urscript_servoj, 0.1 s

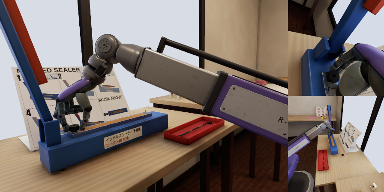R joints -31 113 158 13 -79 -21, 608 400 95, 0 -1 -100, 60 80 -1, 26, tips 15 27 122, 24 66 123, 6 69 123, -8 32 78, -18 32 70. Torso joints 346. Base. Camera 111 574 236, 75 -65 -13, -66 -75 -4
servoj([-0.5431, 1.9757, 0.158, 0.2257, -1.3750, -0.3633])
rq_move(184)
set_thumb([0.015, 0.027, 0.122])
set_index([0.024, 0.066, 0.123])
set_middle([0.006, 0.069, 0.123])
set_ring([-0.008, 0.032, 0.078])
set_little([-0.018, 0.032, 0.070])
set_torso([0.346])
set_base([0.000, 0.000, 0.0000])

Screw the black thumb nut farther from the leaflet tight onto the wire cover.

servoj([-0.6252, 1.9825, 0.146, -0.0895, -1.3436, 0.1385])
rq_move(190)
set_thumb([0.015, 0.031, 0.121])
set_index([0.024, 0.064, 0.123])
set_middle([0.006, 0.067, 0.122])
set_ring([-0.008, 0.031, 0.078])
set_little([-0.018, 0.032, 0.071])
set_base([0.000, 0.000, -0.0002])
